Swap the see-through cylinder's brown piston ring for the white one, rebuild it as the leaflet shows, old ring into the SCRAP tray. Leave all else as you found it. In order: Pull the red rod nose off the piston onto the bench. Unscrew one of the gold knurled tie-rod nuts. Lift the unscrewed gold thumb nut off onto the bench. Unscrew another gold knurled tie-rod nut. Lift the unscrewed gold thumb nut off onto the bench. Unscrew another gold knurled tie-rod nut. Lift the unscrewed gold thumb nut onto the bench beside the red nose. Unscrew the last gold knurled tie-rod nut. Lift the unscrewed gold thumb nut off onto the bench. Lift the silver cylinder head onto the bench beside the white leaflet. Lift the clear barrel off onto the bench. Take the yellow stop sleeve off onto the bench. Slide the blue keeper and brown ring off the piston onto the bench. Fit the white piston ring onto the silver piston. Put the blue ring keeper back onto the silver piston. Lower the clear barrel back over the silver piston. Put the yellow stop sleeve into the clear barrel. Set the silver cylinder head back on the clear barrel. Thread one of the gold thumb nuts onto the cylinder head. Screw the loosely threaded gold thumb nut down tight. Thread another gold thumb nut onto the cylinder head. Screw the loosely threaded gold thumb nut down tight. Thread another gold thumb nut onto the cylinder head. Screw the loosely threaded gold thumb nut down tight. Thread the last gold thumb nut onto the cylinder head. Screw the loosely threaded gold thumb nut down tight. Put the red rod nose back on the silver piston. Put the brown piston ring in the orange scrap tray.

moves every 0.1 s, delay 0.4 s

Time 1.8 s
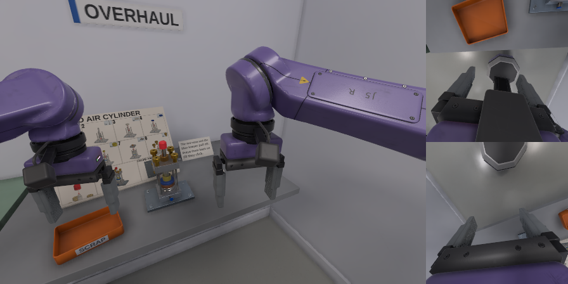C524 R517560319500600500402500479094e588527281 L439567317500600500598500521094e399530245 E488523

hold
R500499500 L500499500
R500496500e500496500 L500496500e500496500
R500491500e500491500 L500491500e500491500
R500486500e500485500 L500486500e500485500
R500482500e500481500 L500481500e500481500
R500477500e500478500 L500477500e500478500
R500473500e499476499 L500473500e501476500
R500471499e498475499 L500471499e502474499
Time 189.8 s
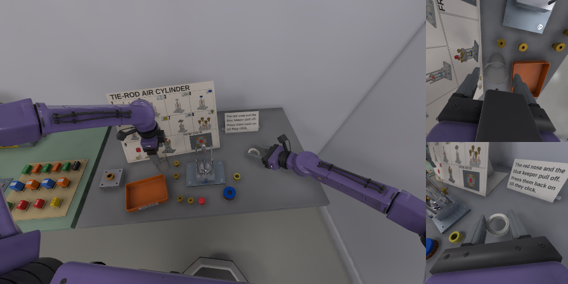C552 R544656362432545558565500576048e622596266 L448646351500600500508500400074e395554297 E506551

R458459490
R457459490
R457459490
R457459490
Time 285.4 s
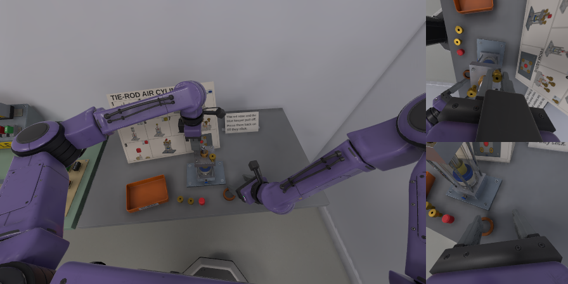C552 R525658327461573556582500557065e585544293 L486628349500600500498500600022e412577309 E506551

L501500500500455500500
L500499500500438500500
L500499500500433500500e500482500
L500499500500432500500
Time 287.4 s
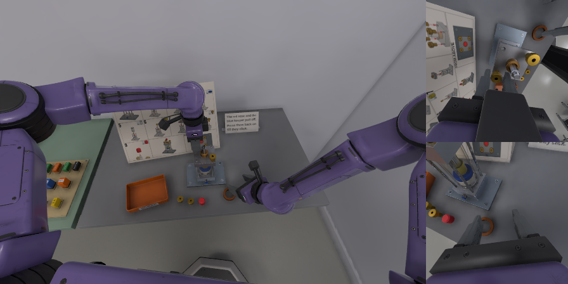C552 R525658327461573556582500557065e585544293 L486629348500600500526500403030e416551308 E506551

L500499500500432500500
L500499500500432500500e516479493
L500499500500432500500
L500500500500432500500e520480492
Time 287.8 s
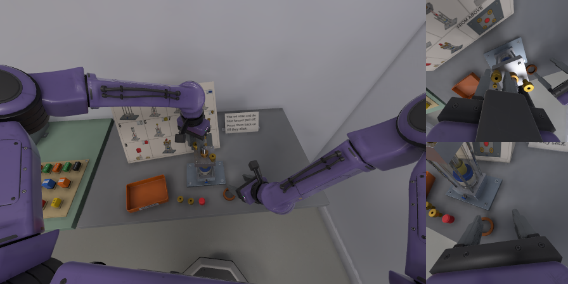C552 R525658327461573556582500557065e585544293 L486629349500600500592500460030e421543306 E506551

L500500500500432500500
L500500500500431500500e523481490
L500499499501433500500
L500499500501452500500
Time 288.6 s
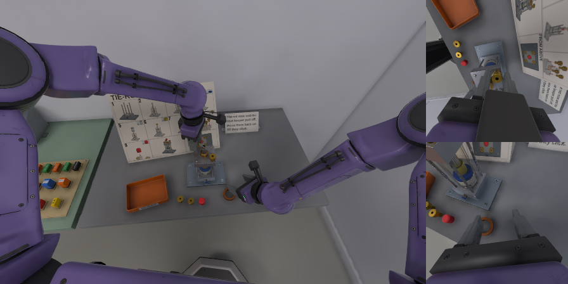C552 R525658327461573556582500557065e585544293 L486629349500600500519500598030e436528300 E506551

L499501499500502500500
L499501499500521500500
L499501499500545500500
L499501499500562500500e477517510
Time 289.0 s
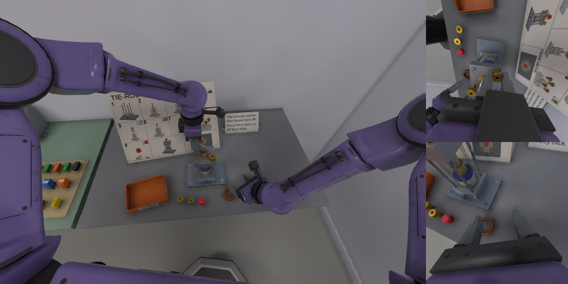C552 R525659327461573556582500557065e585544293 L486628349500600500497500600022e439526298 E506551

L499501499500568500500
L499501499499569500500e474523512
L500501499499570500500
L500501499499570500500e478524510
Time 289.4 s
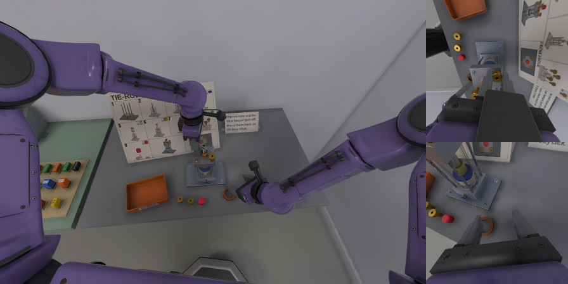C552 R525659327461573556582500557065e585544293 L486628349500600500522500598022e436527299 E506551

L500501499499570500500
L500501499499569500500e482525508
L500501499499569500500
L500501499500569500500e485525507
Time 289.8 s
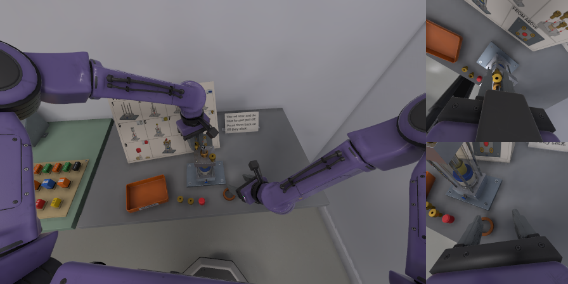C552 R525658327461573556582500557065e585544293 L486628349500600500589500545022e427534303 E506551

L500501499500570500500
L500501499500570500500e488524505
L500501499500570500500
L501501499500569500500e492522504
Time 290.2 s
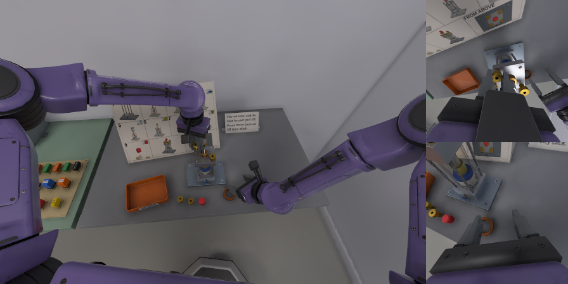C552 R525658327461573556582500557065e585544293 L486628348500600500591500458022e421542306 E506551

L501501499500569500500
L501501499499570500500e493522503
L501501499499570500500
L501501499499570500500e494522502
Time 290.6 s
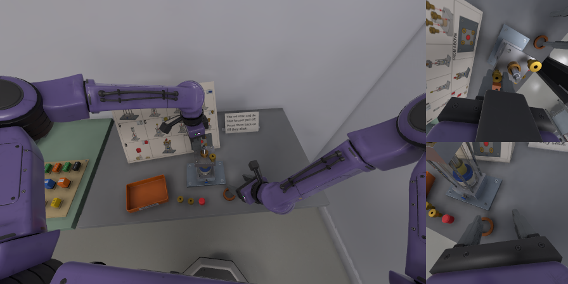C552 R525658327461573556582500557065e585544293 L486628349500600500524500403022e416551307 E506551

L500501498500569500500
L500501498499569500500e495521501
L500501498499569500500
L500501498499570500500e498520501
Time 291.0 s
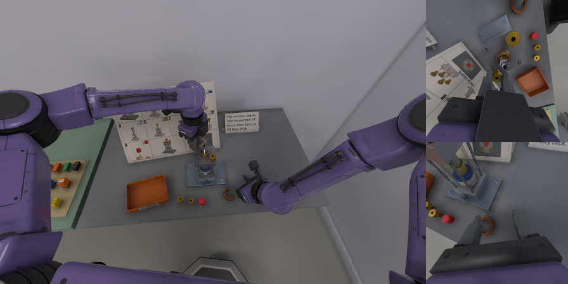C552 R525658327461573556582500557065e585544293 L486628349500600500439500421022e414558309 E506551

L500501498500570500500
L500501498500570500500e499520501
L500501498499570500500
L500501498499569500500e500519500
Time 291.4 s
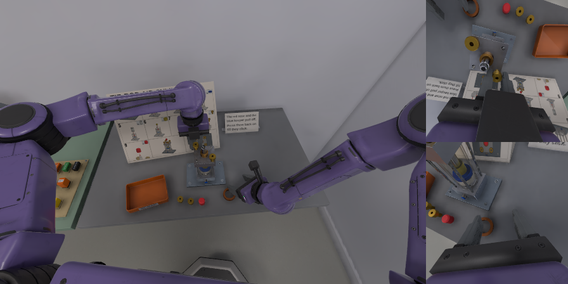C552 R525658327461573556582500557065e585544292 L486628349500600500400500498022e412565309 E506551

L500501498500568500500
L499501499500549500500
L499501499500526500500
hold
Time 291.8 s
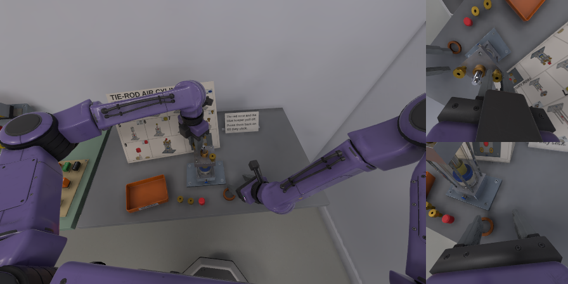C552 R525658327461573556582500557065e585544292 L486628349500600500437500577022e412572309 E506551

hold
hold
L499501499500500500510
L499501499500500500508
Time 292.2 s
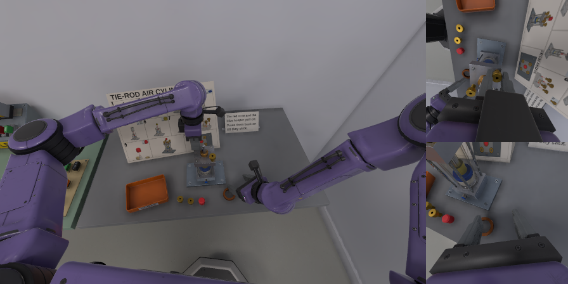C552 R525658327461573556582500557065e585544292 L486628349500600500496500600022e412575309 E506551

hold
hold
L500500500500491500500e500500500
L500500500500468500500
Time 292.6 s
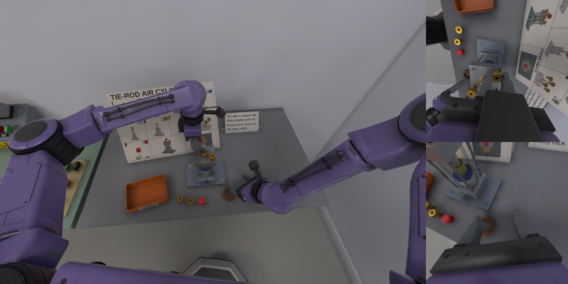C552 R525658327461573556582500557065e585544292 L486628349500600500498500600032e412576309 E506551

L500500500500447500500e499488500
L500499500500435500500e500487500
L500500500500433500500
L500500500500432500500
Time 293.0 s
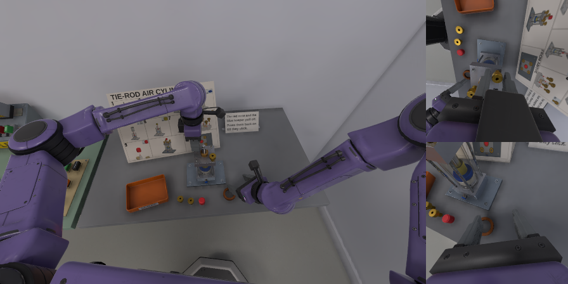C552 R525658327461573556582500557065e585543293 L486628349500600500495500600030e412576310 E506551

L500500500500432500500e502482500
L500499500500432500500
L500499500500433500500e503486500
L500499500500433501500
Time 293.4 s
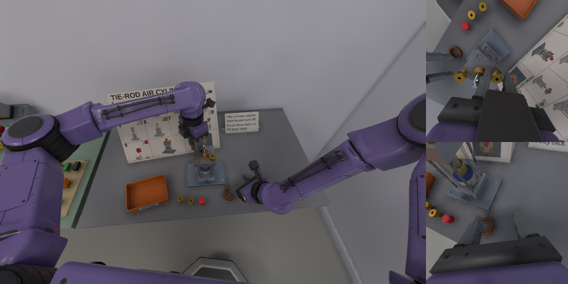C552 R525658327461573556582500557065e585544293 L486629349500600500427500569030e412571310 E506551

L500500500500433501500
L500500500500432500500e503482498
L500500500500432500500
L500499499500432500500e505484498
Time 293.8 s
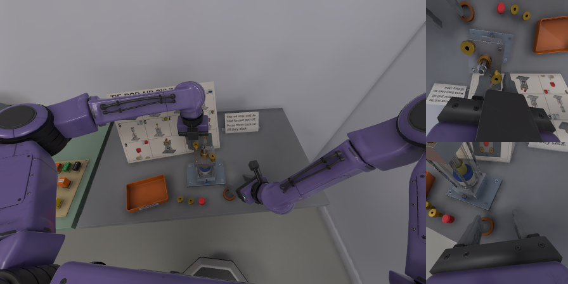C552 R525658327461573556582500557065e585544293 L486629349500600500401500487030e413564309 E506551

L500499500500433500500
L500500500500433500500e506482497
L500500500500432500500
L500500500500432500500e509479496
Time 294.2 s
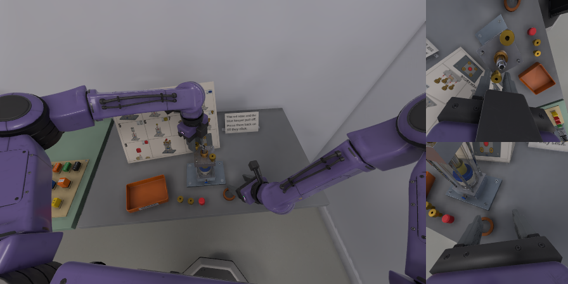C552 R525658327461573556582500557065e585544293 L486629349500600500447500415030e414558309 E506551

L500499499500433500500e510480496
L500499499500433500500
L500500500500433500500e513480495
L500500500500432500500
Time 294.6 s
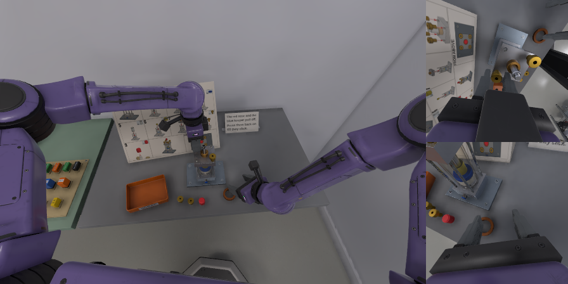C552 R525658327461573556582500557065e585544293 L486629349500600500532500405030e417550308 E506551

L500500500500432500500e515480494
L500499500500432500500
L500499500500433500500e518481493
L500499500500433500500
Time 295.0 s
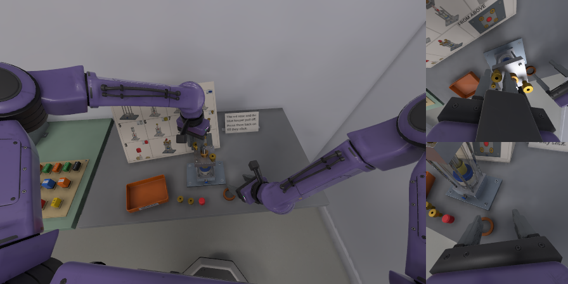C552 R525658327461573556582500557065e585544293 L486629348500600500594500465030e421542306 E506551

L500500500500433500500e522481491
L500500500500433500500
L500500499500433500500
L500500499500433501500e544477481
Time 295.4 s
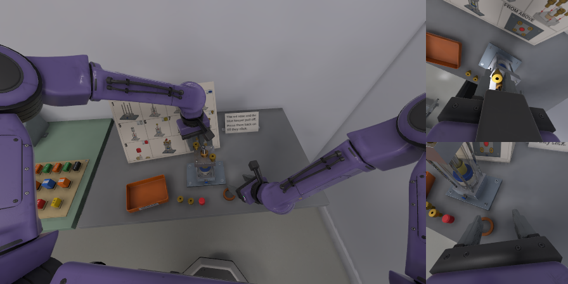C552 R525658327461573556582500557065e585544293 L486629349500600500586500551030e428534303 E506551

L500500500500441501500e550479478
L500499501501464500500
L501499501501486499470
L500500500500498500500
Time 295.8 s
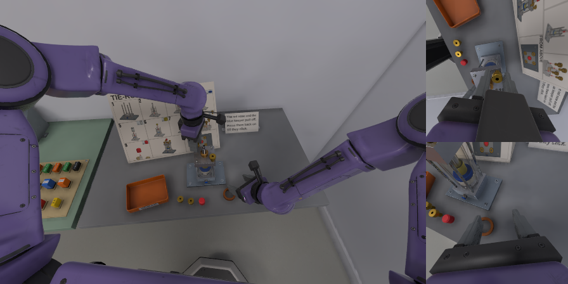C552 R525659327461573556582500557065e585544293 L486629348500600500516500599030e437527299 E506551

L500500499
hold
L500500499500510500500e503500499
L500500499500531500500
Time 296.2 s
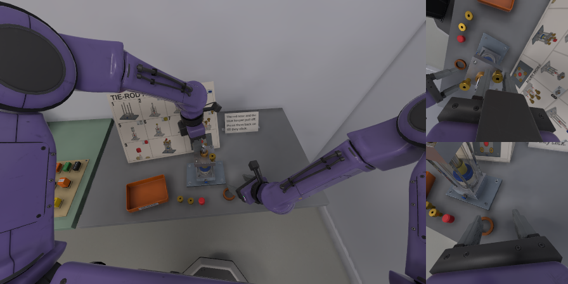C552 R525658327461573556582500557065e585544293 L486629349500600500462500593022e450521294 E506551

L500500499500551500500
L500500499500562500500
L500500499499565500500
L500500499499566500500
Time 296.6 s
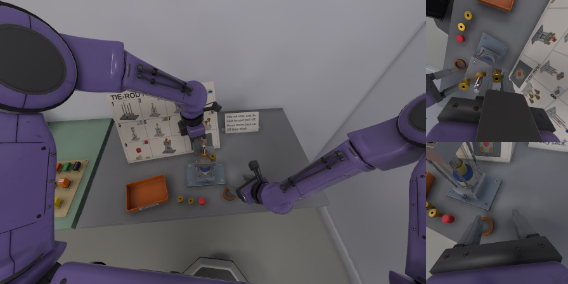C552 R525658327461573556582500557065e585544293 L486629349500600500465500594022e451521293 E506551

L500500499499565500500e471515513
L500500499499565500500
L500500499499565500500e472519513
L500500498499565500500
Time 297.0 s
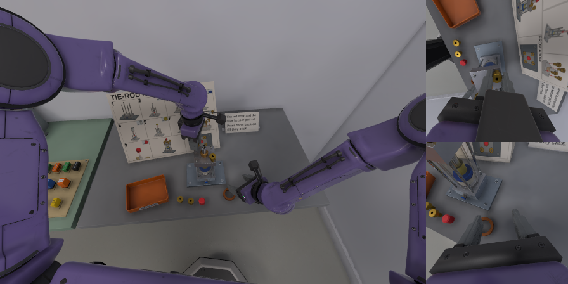C552 R525658327461573556582500557065e585544293 L486628349500600500536500593022e444523296 E506551

L500500498499565500500e476522511
L500500498499565500500
L500500498499565500500e480523509
L500500498499564500500
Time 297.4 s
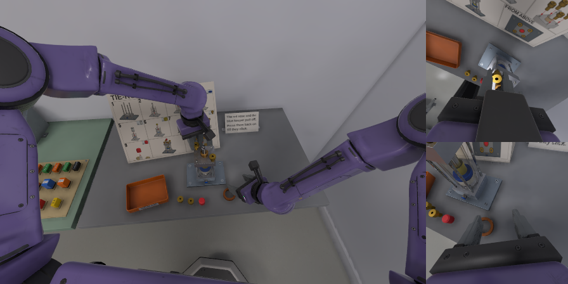C552 R525658327461573556582500557065e585544293 L486629349500600501594500533022e434529300 E506551

L500500498499564500500e484522507
L500500499499565500500
L500500499499565500500e486523506
L500500499500565500500
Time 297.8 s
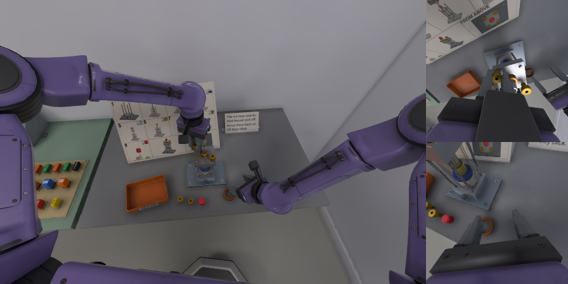C552 R525658327461573556582500557065e585544292 L486629349500600500587500451022e425537304 E506551

L500500499500565500500e489522505
L499500499500565500500
L499500499500565500500e490521503
L500500499499565500500
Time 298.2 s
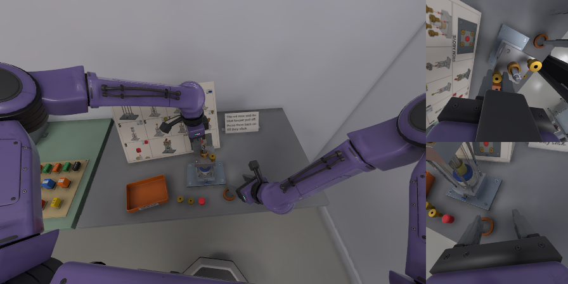C552 R525658327461573556582500557065e585544293 L486629349500600500521500402022e420545306 E506551

L500500499499565500500
L500500499500564500500e495520503
L500500499500565500500
L500500499500565500500
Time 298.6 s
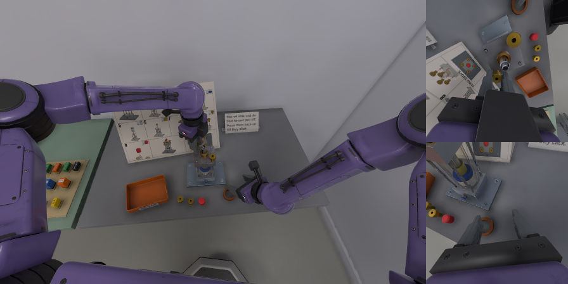C552 R525658327461573556582500557065e585544293 L486629349500600500440500420022e416552308 E506551

L500500499500565500500e496517501
L500500499500565500500
L500500499500565500500e497519501
L500500499500565500500e498520501
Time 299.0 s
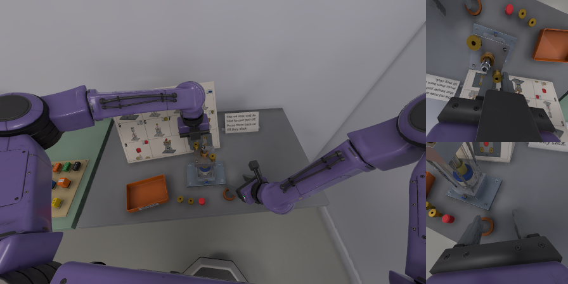C552 R525658327461573556582500557065e585544293 L486629349500600500400500491022e414559309 E506551

L500500499500561500500e498523501
L500500499500553500500
L500500499500545500500
L501500498499540500500e502525500
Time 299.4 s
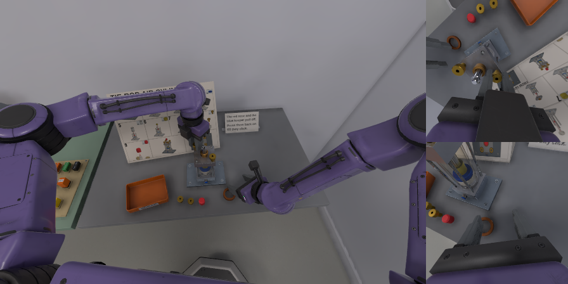C552 R525658327461573556582500557065e585544293 L486629349500600500428500569022e412566309 E506551

L502500498499536500500e509557498
L501500498500532500500e517579493
L500500499500522499500e517565491
hold
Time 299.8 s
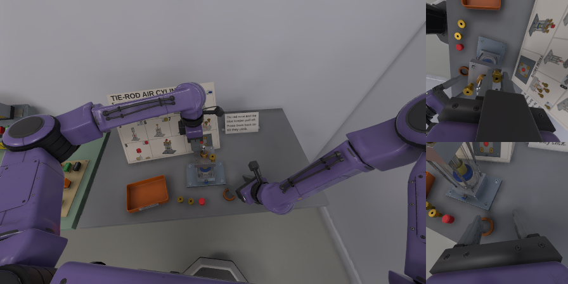C552 R525659327461573556582500557065e585545293 L486629349500600500490500600022e412573309 E506551

L501501499
hold
hold
L500500500500500500500
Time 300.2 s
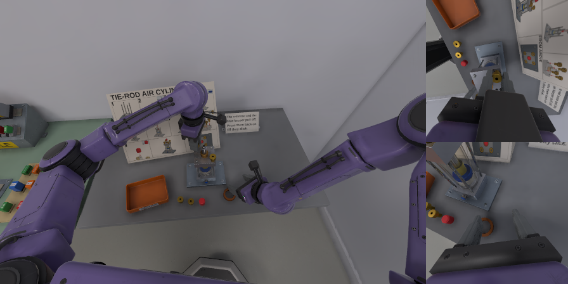C552 R525658326461573556582500557065e586544292 L486629348499600500530501595022e416594307 E506551

hold
hold
hold
L500500500500500500510
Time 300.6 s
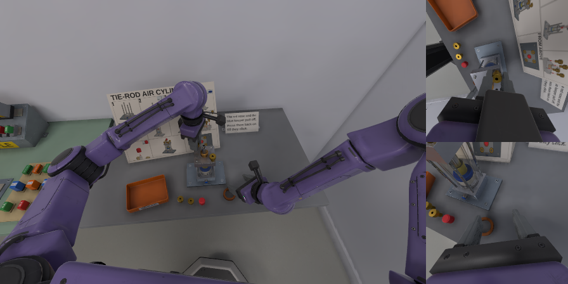C552 R525658327461573556582500557065e585544293 L486629349500600500532500595022e417596307 E506551

L500500500500500500508
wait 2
L500498500
L500487499
L501477497500499500500
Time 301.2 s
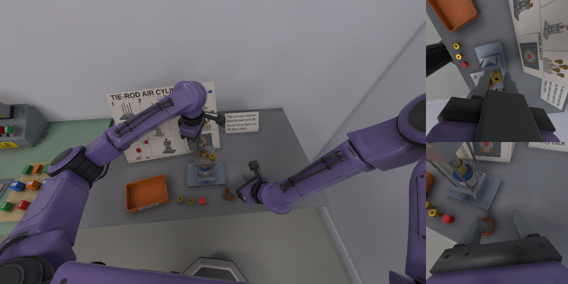C552 R525658327461573556582500557065e585544293 L486629349500600500532500595030e417596307 E506551

L501474492500489500500
L501480486500477500500
L500492479500462500500e487483499
L500503474500451500500e484488496
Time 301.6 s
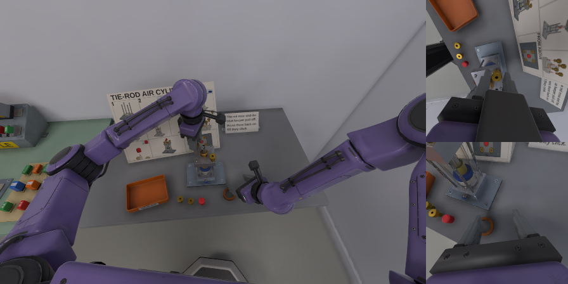C552 R525658327461573556582500557065e585544293 L486626349500600500532500595030e417595308 E506551

L500510470500444500500e484489495
L500511470500443500508e485489495
L500512471500443500500e486489495
L500514472499443500500e489489496
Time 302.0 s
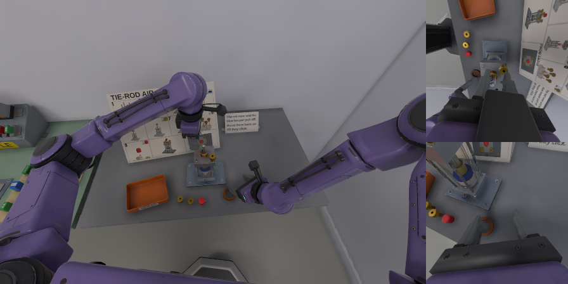C552 R525658327461573556582500557065e585544293 L486620343500600500498500600030e414587309 E506551

L499515473499443500500e490490496
L498517476500442500500e491492496
L498519478500443500500e492495496
L497521480500443500500e492496496
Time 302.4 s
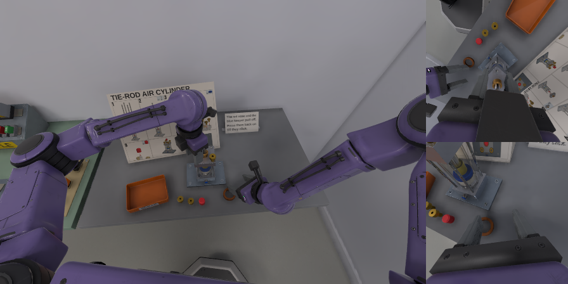C552 R525659327461573556582500557065e585544293 L486625332500600501431499573038e408583307 E506551

L496523481500443500500e491500495
L495524483500443500500e494500496
L495526485500443500500e494501496
L495528487500443500500e494504496
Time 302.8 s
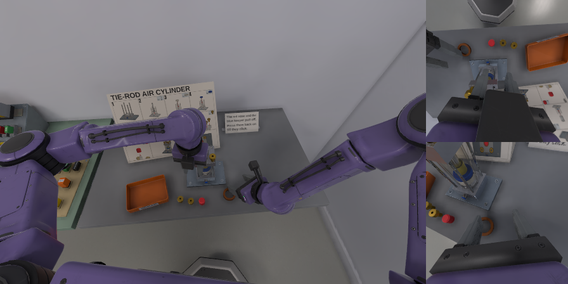C552 R525658327461573556582500557065e585544293 L486632323499600500400499506038e404580305 E506551

L494529488500443500500e495505496
L494530488500443500500e495507496
L495530489500446500500e495509496
L495531490500452500500
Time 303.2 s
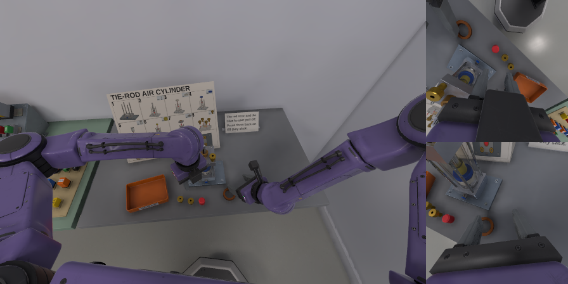C552 R525658327461573556582500557065e585544293 L484641317500600500423500436038e402580304 E506551

L497530493500467500500
L498527496500481500500
L499517498
hold
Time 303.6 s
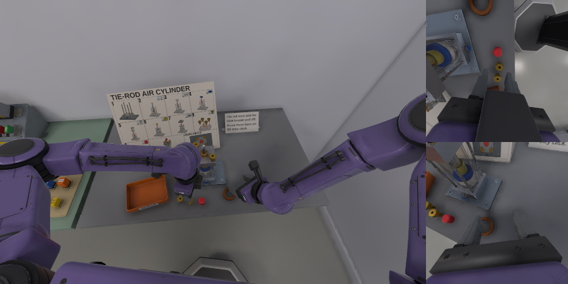C552 R525658327461573556582500557065e585544293 L482652312500600500484500401038e400582302 E506551

L500501500
hold
hold
L500501500
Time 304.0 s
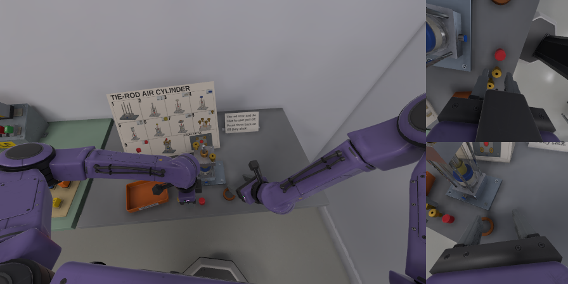C552 R525658327461573556582500557065e585544293 L481661311500600500509500400038e400586302 E506551

L500504500
L500506499
L500506500
L500506500
L500506500
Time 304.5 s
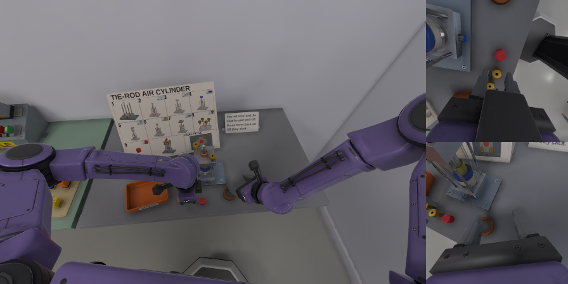C552 R525658327461573556582500557065e585544293 L481661311500600500508500400038e400586302 E506551

L500507500e500507498
L500505500
L500503500
hold
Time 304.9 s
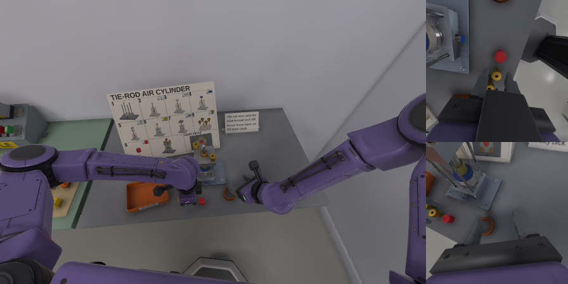C552 R525658327461573556582500557065e585544293 L481664311500600500508500400038e401587302 E506551

hold
L500500500501500500462
hold
hold
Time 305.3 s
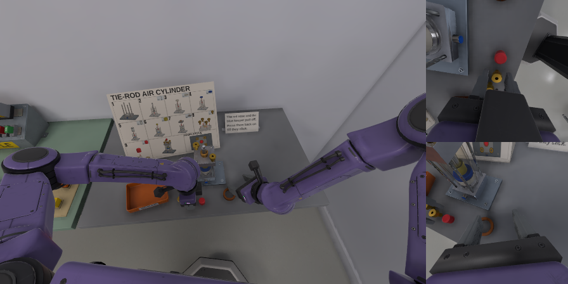C552 R525658327461573556582500557065e585544293 L481666311500600500508500400038e401589301 E506551

hold
hold
hold
L500487500500497500500
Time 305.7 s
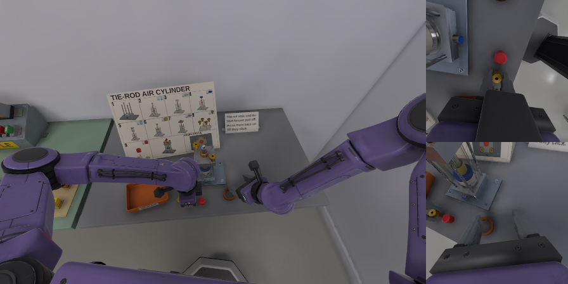C552 R525658327461573556582500557065e585544293 L481666311500600501508501400022e401589301 E506551

L501473502500492500500
L502463507500478500500e497480503
L503461511499464500500e499478504
L504461515499452500500e501476505
L505463516499447500500e504474506
L505464517500445500500e506472506
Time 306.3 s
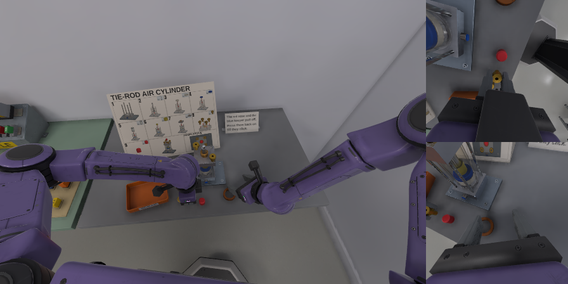C552 R525658327461573556582500557065e585544293 L481660312500600501515501401022e400586301 E506551

L505464516500444500500e506472504
L505464517500444500500e505470503
L504465516500445500500e506471502
L504465517500445500500e507470501
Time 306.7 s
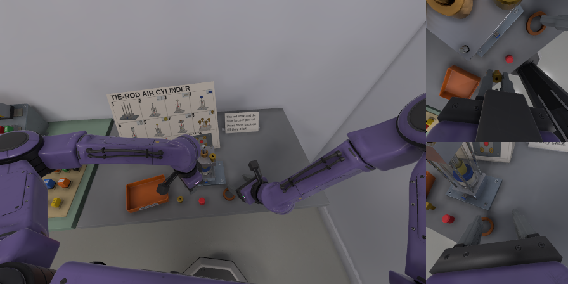C552 R525658327461573556582500557065e585544293 L483645317500600500570500428022e401578303 E506551

L504467516500445500500e508470500
L505471516500444500500e510472500
L504477515500444500500e509475499
L504484515500444500500e509478499
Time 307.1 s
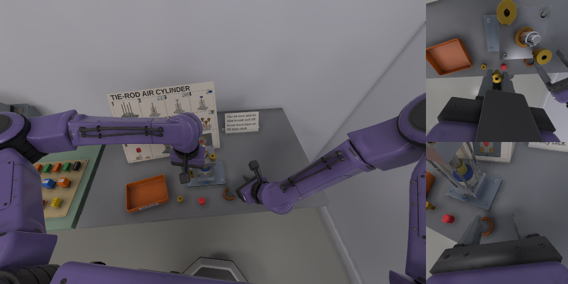C552 R525658327461573556582500557065e585544293 L484632323500600500600500493022e403567305 E506551

L504491514500445500500e511474498
L504497512500449500500e516464495
L504501510500454500500e523452490
L502507508501466500500e525456489
